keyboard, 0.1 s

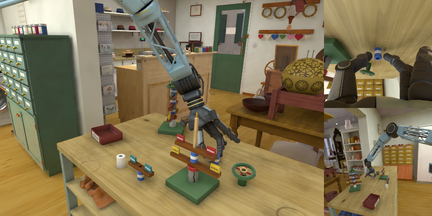R 194 394 690, 37 87 -32, 71 -3 71, 30, tips 0 -28 176, 30 114 166, 0 25 178, -30 116 164. Camera 431, 0 31 95, 100 -1 0

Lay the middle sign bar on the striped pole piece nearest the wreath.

> r21 index 0 1 -1 ring 0 0 -1
